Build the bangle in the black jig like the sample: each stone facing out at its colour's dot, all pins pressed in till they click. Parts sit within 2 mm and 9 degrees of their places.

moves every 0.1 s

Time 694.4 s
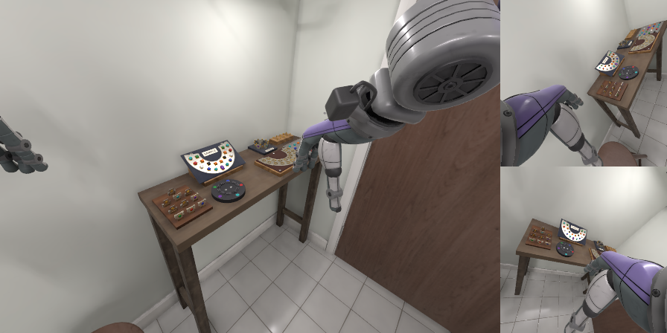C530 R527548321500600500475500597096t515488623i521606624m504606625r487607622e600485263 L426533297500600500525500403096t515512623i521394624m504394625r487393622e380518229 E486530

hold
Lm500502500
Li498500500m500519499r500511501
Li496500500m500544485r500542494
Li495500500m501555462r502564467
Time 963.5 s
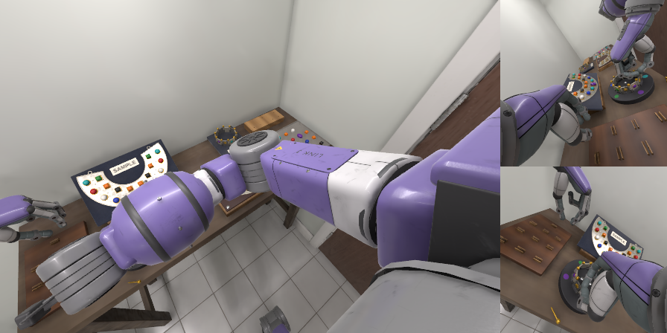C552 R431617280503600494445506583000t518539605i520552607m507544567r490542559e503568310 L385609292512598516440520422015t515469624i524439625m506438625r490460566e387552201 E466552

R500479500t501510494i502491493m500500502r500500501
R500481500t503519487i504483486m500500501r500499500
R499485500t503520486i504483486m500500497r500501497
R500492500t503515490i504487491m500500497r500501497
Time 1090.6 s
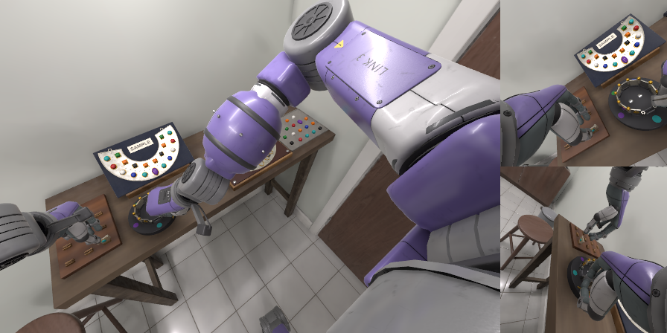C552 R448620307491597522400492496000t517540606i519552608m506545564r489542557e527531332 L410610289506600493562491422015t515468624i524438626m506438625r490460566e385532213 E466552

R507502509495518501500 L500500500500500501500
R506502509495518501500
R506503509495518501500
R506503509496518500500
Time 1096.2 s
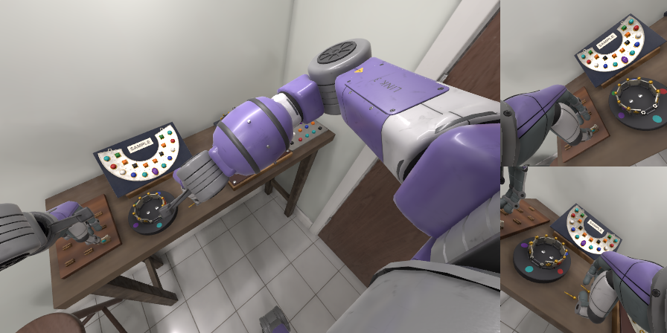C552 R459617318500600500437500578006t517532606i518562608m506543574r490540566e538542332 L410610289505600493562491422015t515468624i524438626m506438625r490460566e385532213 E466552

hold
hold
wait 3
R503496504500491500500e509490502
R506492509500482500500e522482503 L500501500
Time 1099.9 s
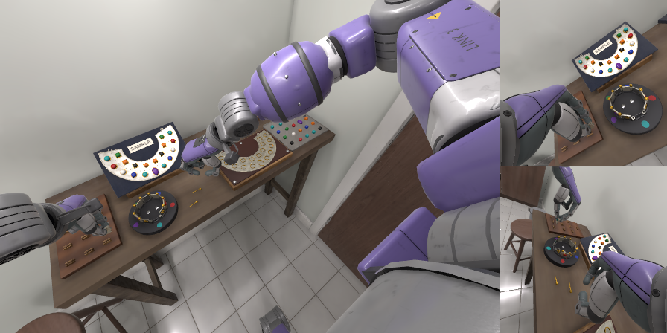C552 R467608329500600500401500511006t517532606i518562608m506543574r490540566e555522332 L416606293506600493562491422000t515461624i524448625m506447625r490460559e386531219 E466552

L555500526497501498500e519505556
L549510524498501499500r500499498e521510550
L534514516499500499500e518512535
L518514508
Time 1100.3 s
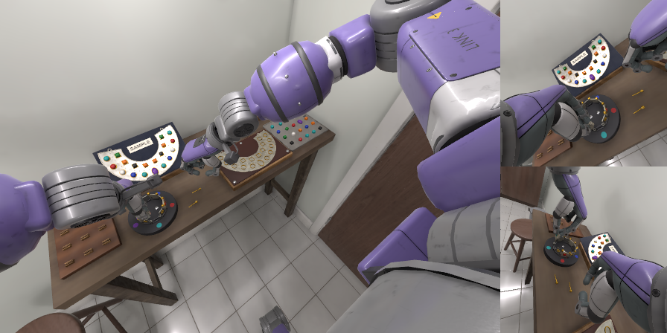C552 R467608329500600500401500511006t517532606i518562608m506543574r490540566e555522332 L436608301507599490561487422000t515461624i523448625m506447625r490458556e393533239 E466552

L506512502
L500506500
L500502500
hold
hold
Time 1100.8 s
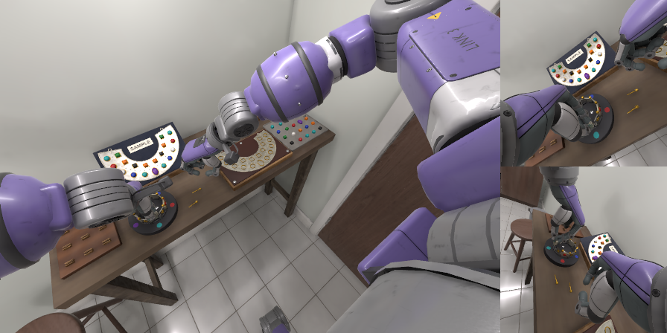C552 R467608329500600500401500511006t517532606i518562608m506543574r490540566e555522332 L437612302508599490561487422000t515461624i523448625m506447625r490458556e394536240 E466552

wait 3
L500501500
L500501500501498502500
L500502500501497502500
L501503500
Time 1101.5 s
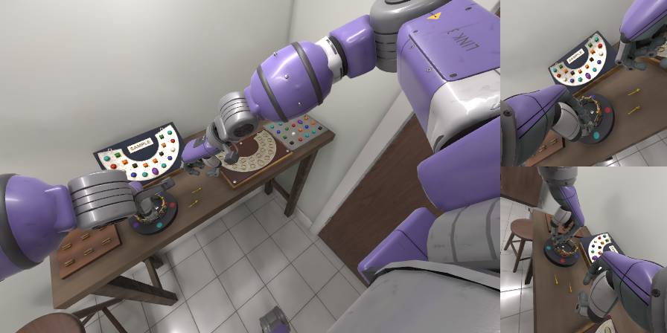C552 R467608329500600500401500511006t517532606i518562608m506543574r490540566e555522332 L437612302506599491563489423000t515461624i523448625m506447625r490458556e395536241 E466552

L500505500
L500505500
L499503500
L499501501
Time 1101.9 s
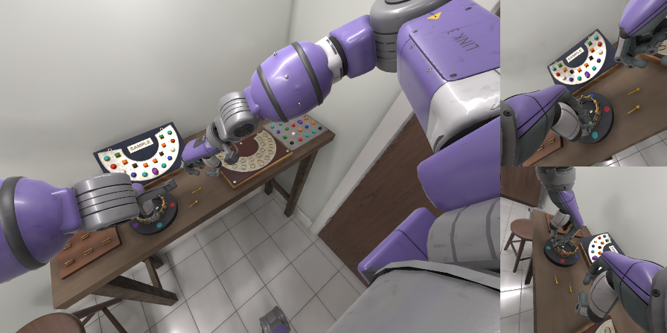C552 R467608329500600500401500511006t517532606i518562608m506543574r490540566e555522332 L437614302506599491564489424000t515461624i523448625m506447625r490458556e395538241 E466552

L498501502
hold
L499501502
L499502501
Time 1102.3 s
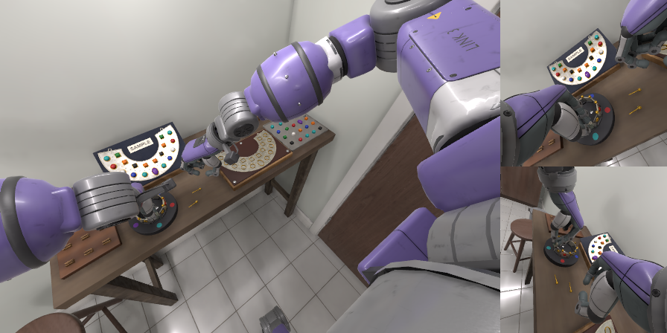C552 R467608329500600500401500511006t517532606i518562608m506543574r490540566e555522332 L437614303506599491564489424000t515461624i523448625m506447625r490458556e395538241 E466552

L500504500
L500506500
L500506500
L500504500
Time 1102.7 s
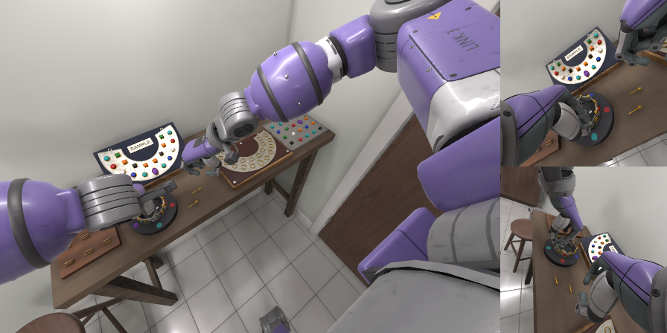C552 R467608329500600500401500511006t517532606i518562608m506543574r490540566e555522332 L437616303506599491564489424000t515461624i523448625m506447625r490458556e396539241 E466552

L500502500
hold
hold
Lt500493498i500503499m500504498r500499500
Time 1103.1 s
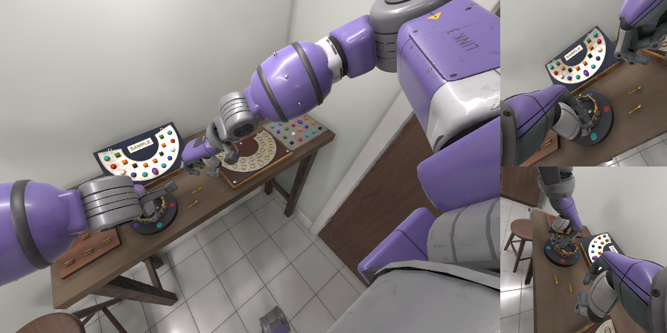C552 R467608329500600500401500511006t517532606i518562608m506543574r490540566e555522332 L437616303506599491564489424000t515461624i523448625m506447625r490458556e396539241 E466552

Lt500498500i500501500m500501500r500499500
Lt500501500i500499500m500499500r500501500
Lt500501500i500499500m500498500r500501500
Lt500502500i500498500m500498500
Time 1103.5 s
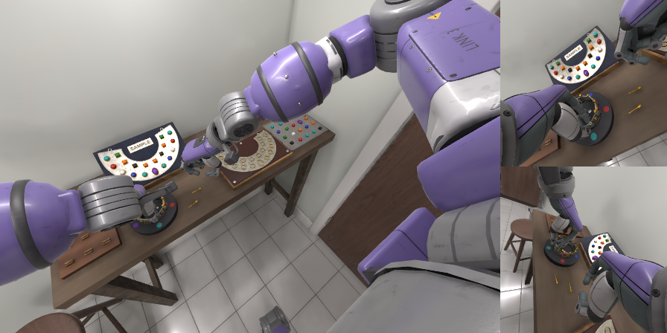C552 R467608329500600500401500511006t517532606i518562608m506543574r490540566e555522332 L437616303506599491564489424002t515463624i523446625m506445625r490458556e396539241 E466552

Lt500502500i500497500m500497500
Lt500505500i500493500m500494500r500501503
Lr500501505
Lt500503500m500496500r500502506
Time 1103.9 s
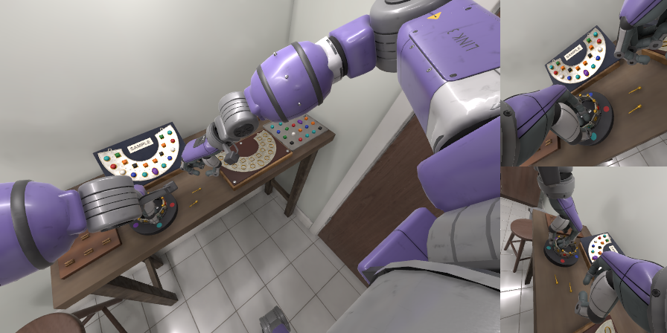C552 R467608329500600500401500511006t517532606i518562608m506543574r490540566e555522332 L437616303506599491564489424013t515468624i523440625m506439625r490459559e396539241 E466552

Lr500501506
Li500499500r500500505
hold
L500497500r500500502
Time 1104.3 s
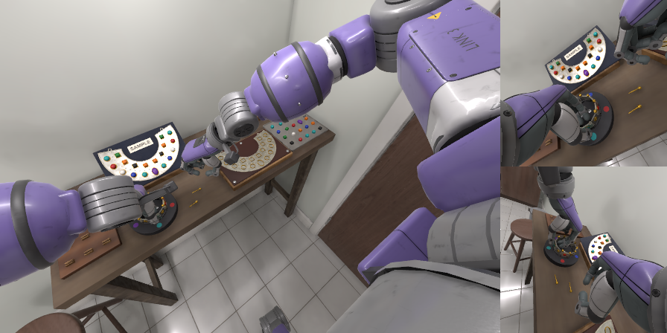C552 R467608329500600500401500511006t517532606i518562608m506543574r490540566e555522332 L437616303506599491564489424014t515468624i523439625m506438625r490460565e396539241 E466552

L500488500r500500501
R500501498 L498477500501502501500e496483497
R497504494500503500500 L491467502502510502500e491476488
R494508490500509500500 L484467504503519502500e486474477
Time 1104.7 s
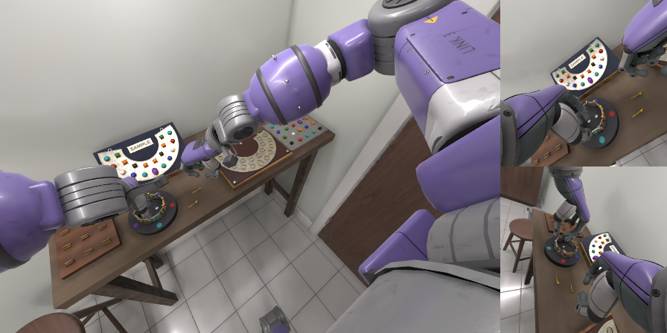C552 R466609328501600500401501514006t517532606i518562608m506543574r490540566e555523332 L434607304504600492557491418015t515468624i523438625m506438625r490460566e394534240 E466552

R490511486500518500500 L476474505505527502500e482479465
R489513484500524500500 L471485505507533502500e482485458
R488513484500524501500 L470493505508537502500e485491458
R489512486501520501500 L471498505509538501500e489491463
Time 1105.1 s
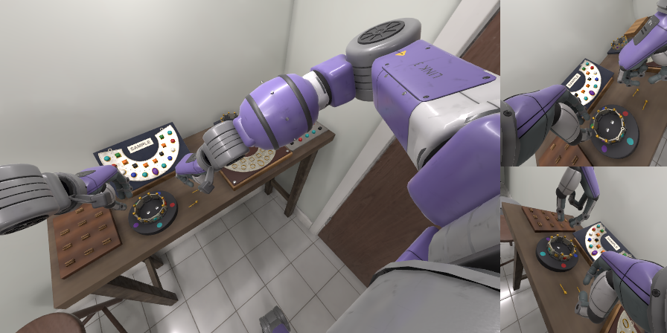C552 R462614322500600500410500543006t517532606i518562608m506543574r490540566e551535333 L423601306499600501514501401015t515468624i523438625m506438625r490460566e387527225 E466552

R493510491501512501500 L473501504508536500500
R496507494500505500500 L475501504508534499500e499475489
R498504497 L481500504506526499500e503471502
R499502499500500500500 L484499505505516499500e503483505
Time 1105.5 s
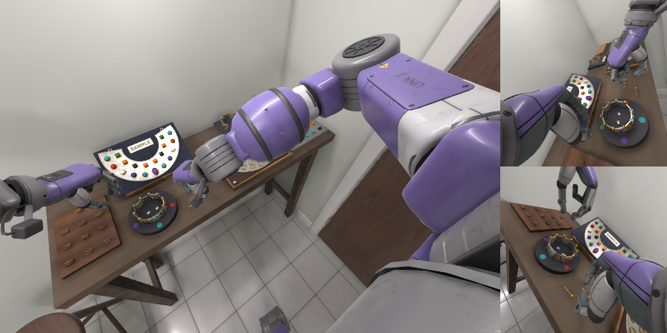C552 R460617319500600500413500549006t517532606i518562608m506543574r490540566e547540332 L414601308502599510473510404015t515468624i523438625m506438625r490460566e386519219 E466552

L487501504503512499500e500499500
L489501504503511499500e496519492
L490502503503512499500e495530489
L490502501502512499500e496532488
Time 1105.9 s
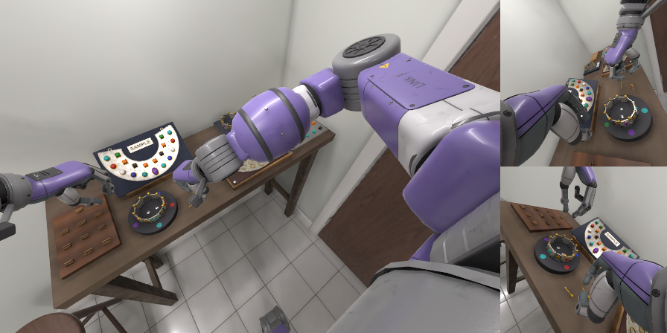C552 R460617320500600500413500549006t517532606i518562608m506543574r490540566e547540332 L410602309506599514459515410015t515468624i523438625m506438625r490460566e385524217 E466552

L487506502503514499500e499536493
L481515503503517498500e502542500
L482519503503516498500
L489518502502510499500
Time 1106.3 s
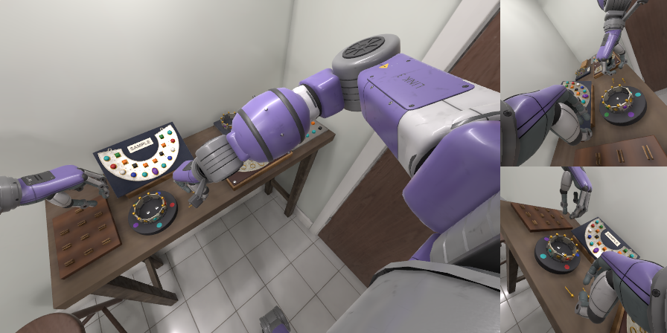C552 R460617319500600500413500549006t517532606i518562608m506543574r490540566e548540332 L404607310512598515442519421015t515468624i523438625m506438625r490460566e386539216 E466552

L496510502502504500500
hold
hold
hold
hold
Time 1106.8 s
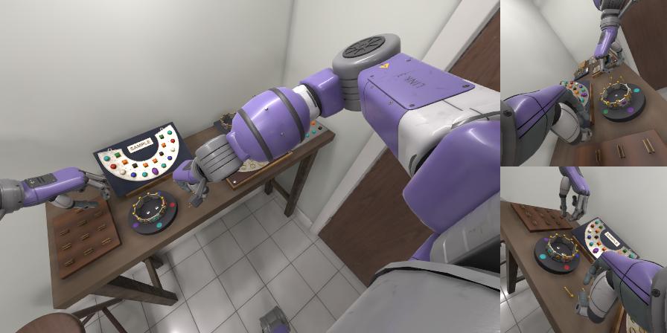C552 R460617320500600500413500549006t517532606i518562608m506543574r490540566e547540332 L403609311512598516440520422015t515468624i523438625m506438625r490460566e386541217 E466552

hold
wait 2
R499505498500499500500
R499511496
R499516497500498500500
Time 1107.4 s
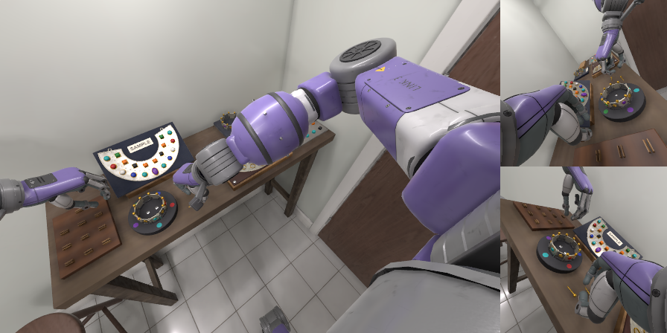C552 R460620319500600500412500548006t517532606i518562608m506543574r490540566e547541332 L403609311512598516440520422015t515468624i523438625m506438625r490460566e386541217 E466552

R499518499
R500517500
R500514499
R500508500
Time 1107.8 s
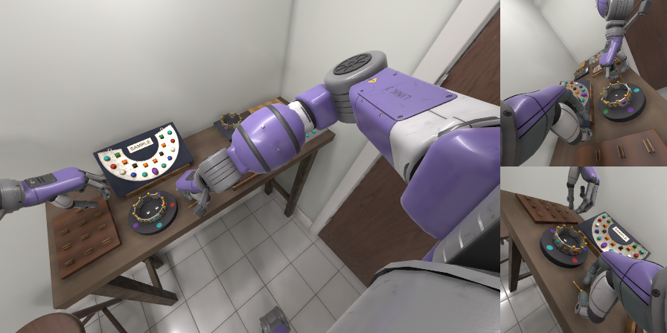C552 R460626318500600500412500547006t517532606i518562608m506543574r490540566e546546331 L403609311512598516440520422015t515468624i523438625m506438625r490460566e386541217 E466552

hold
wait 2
R500501500
R500503501
R500504501
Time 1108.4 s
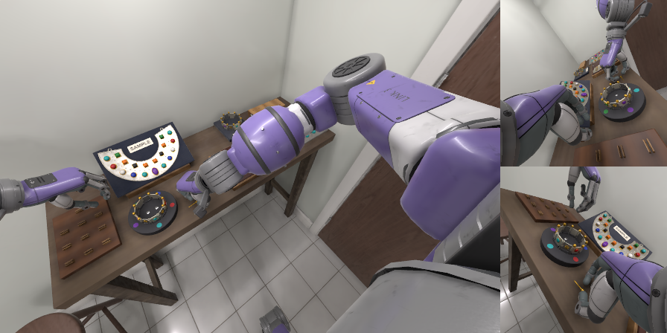C552 R460627319500600500412500547006t517532606i518562608m506543574r490540566e546547331 L403609311512598516440520422015t515468624i523438625m506438625r490460566e386541217 E466552

R500504500
R500504499
R500504500
R500504500500499500500
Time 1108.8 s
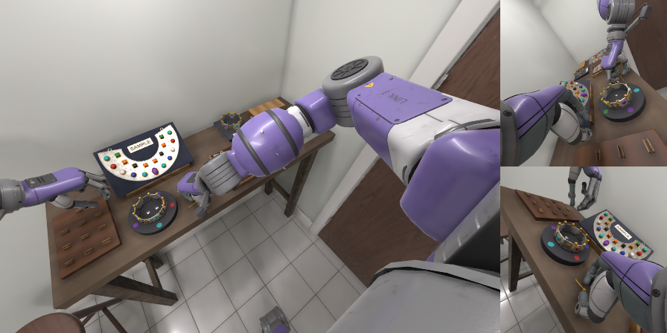C552 R460628319500600500412500547006t517532606i518562607m506543574r490540566e546548331 L403609311512598516440520422015t515468624i523438625m506438625r490460566e386541217 E466552

Ri499500500
R500500500500500500500
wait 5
Rt500504500i500497501
Rt500505500i500496500
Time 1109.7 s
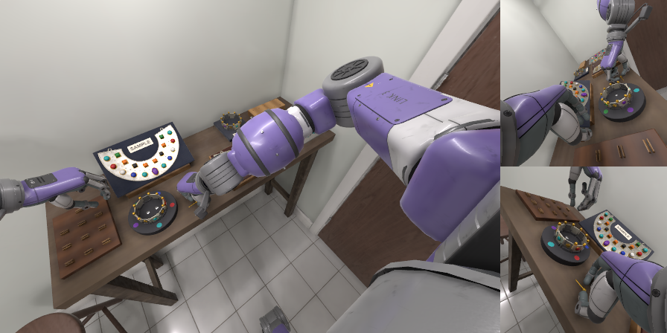C552 R459628319500600500412500547005t517532606i518562608m506543574r490540566e546548331 L403609311512598516440520422015t515468624i523438625m506438625r490460566e386541217 E466552

Ri500495500
Ri501495500
Ri500495500
Rt500501500i500495500
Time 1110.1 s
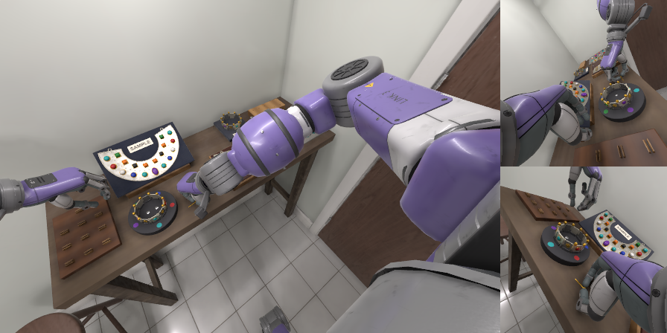C552 R459628319500600500412500547000t517537606i519556608m506543574r490540566e546548331 L403609311512598516440520422015t515468624i523438625m506438625r490460566e386541217 E466552

Rt500498500i500499500
Rt500500499i500499499m500500499r500500498
Rm500500497r500500497
Rt501502499i501497499
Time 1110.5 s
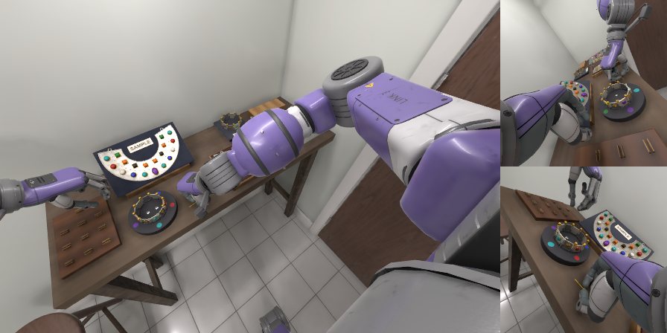C552 R459628319500600500412500547000t517536606i519555607m507543573r490540564e546548331 L403609311512598516440520422015t515468624i523438625m506438625r490460566e386541217 E466552

Rm500500497r500500497
Rm500500497r500501498
Rt500502499
Rr500501499
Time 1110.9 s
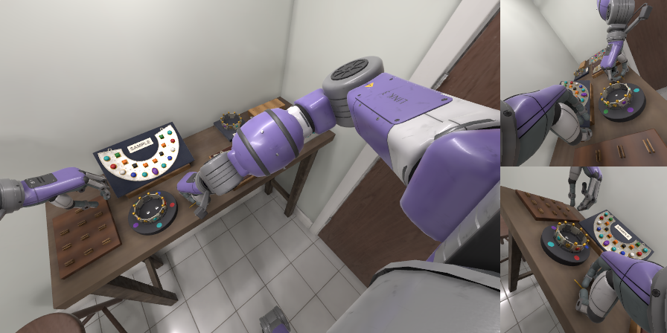C552 R459628319500600500412500547000t518536606i519554607m507543569r490541561e546548331 L403609311512598516440520422015t515468624i523438625m506438625r490460566e386541217 E466552

hold
hold
R500496500
R500491500
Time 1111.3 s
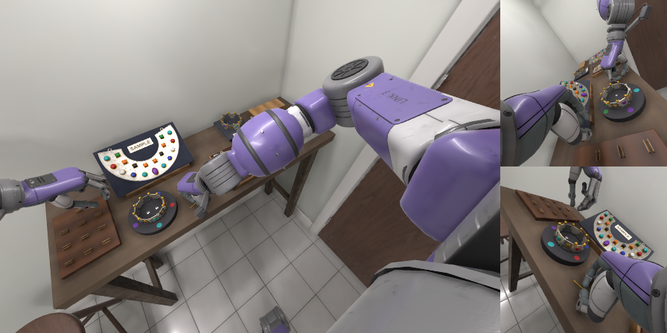C552 R460628319500600500412500547000t517536606i519554608m507543569r490541561e546547331 L403609311512598516440520422015t515468624i523438625m506438625r490460566e386541217 E466552

R500486500
R501485500
R500484500
R500484500
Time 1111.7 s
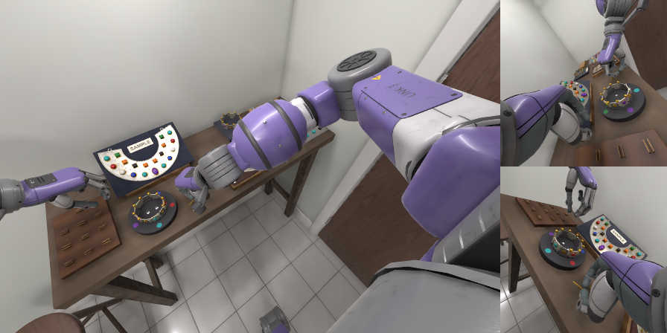C552 R460622319500600500412500547000t517536606i519554608m507543569r490541561e547544332 L403609311512598516440520422015t515468624i523438625m506438625r490460566e386541217 E466552

R500486500
R500488500
R500493500
hold
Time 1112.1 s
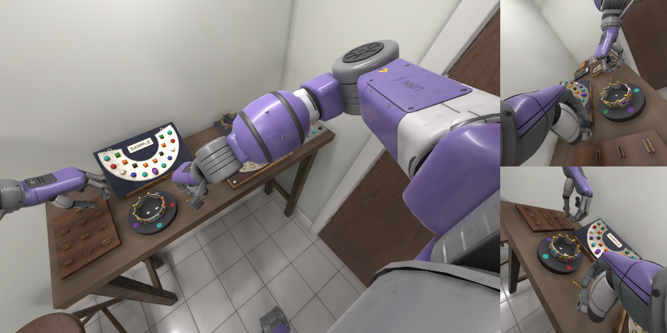C552 R460617319500600500412500547000t517536606i520554608m507543569r490541561e548542332 L403609311512598516440520422015t515468624i523438625m506438625r490460566e386541217 E466552

hold
hold
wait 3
R500492500501501499500e496493501
R499483500503503498500e493488502
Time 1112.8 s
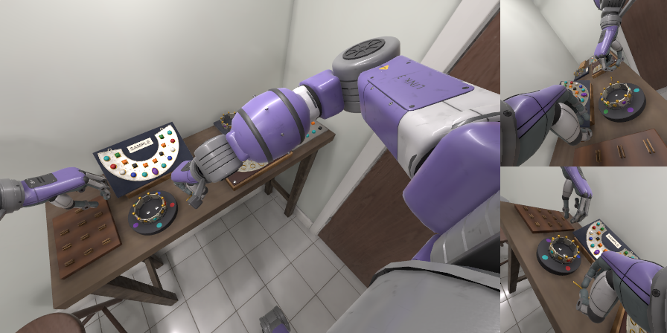C552 R460615319500600501412500548000t517536606i520554608m507543569r490541561e548541332 L403609311512598516440520422015t515468624i523438625m506438625r490460566e386541217 E466552

R496476500507508496500e483486503
R493476502510512493500
R487481505512514491500
R483491508513515489500
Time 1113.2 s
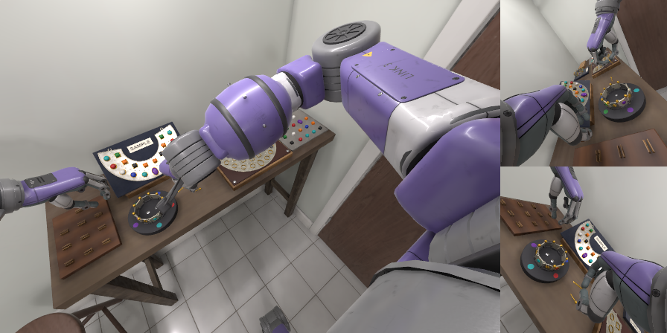C552 R456606321511598514421500562000t517536606i520554608m507543569r490541561e537536333 L403609311512598516440520422015t515468624i523438625m506438625r490460566e386541217 E466552

R482503509513515488500
R484512508512515488500
R489521505512515488500
R494526502511514489500
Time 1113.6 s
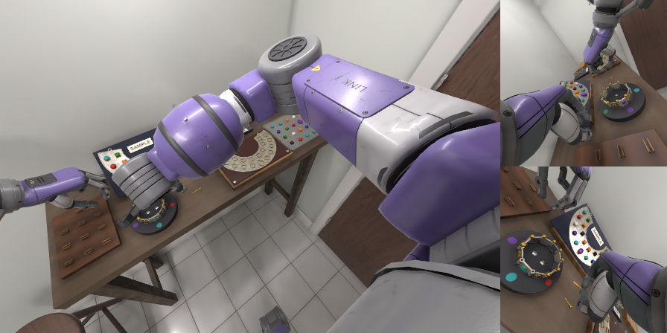C552 R452612324532591526436501577000t517536606i520554608m507543569r490541561e516539328 L403609311512598516440520422015t515468624i523438625m506438625r490460566e386541217 E466552

R497532499508511491500e465520481
R498533499505508493500
R499527500
R500518500501501499500
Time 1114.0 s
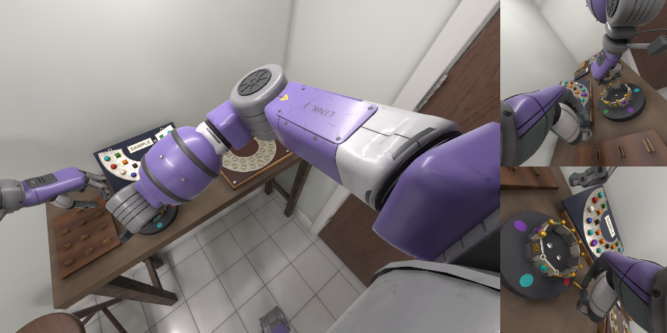C552 R451624324542587527444501583000t517536606i520554608m507543569r490541561e506547322 L403609311512598516440520422015t515468624i523438625m506438625r490460566e387542217 E466552

R501508501
R501503500
hold
hold
R497499499500500501500
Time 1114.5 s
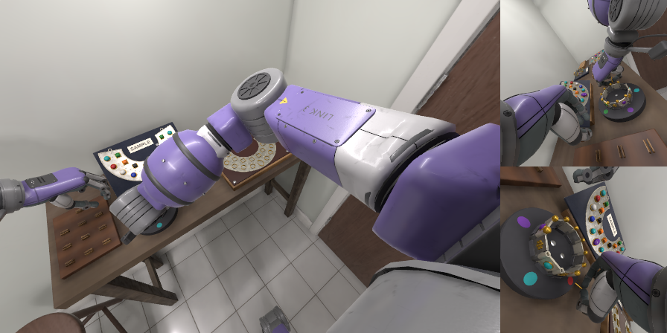C552 R451625324542587528444500583000t517536606i520554608m507543569r490541561e506549321 L403609311512598516440520422015t515468624i523438625m506438625r490460566e386542217 E466552

R495498497499500502500
R496497497498500503500
R498496498497500504500
R498495499496500505500
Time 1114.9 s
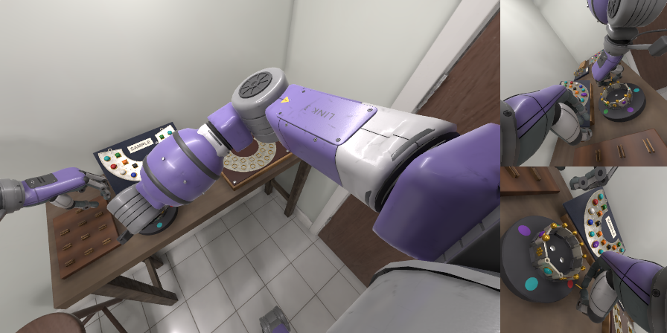C552 R450624323538589526444500583000t517536606i520553608m507543569r490541561e506548322 L403609311512598516440520422015t515468624i523438625m506438625r490460566e386542217 E466552

R498495499496500507500t501502500i500498499
R498495499496500507500
R498495499495500507500
R497495498495500506500
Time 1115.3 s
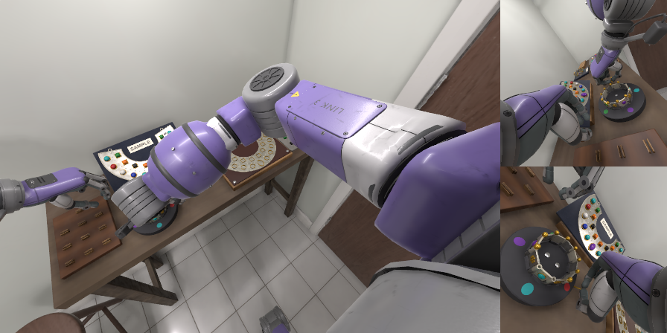C552 R449622322530593520444500583000t518536606i519554608m507543569r490541561e511548324 L403609311512598516440520422015t515468624i523438625m506438625r490460566e386542217 E466552

R497496498495500507500e508496505
R497497498496500507500
R497497498496500507500
R496497497495500507500
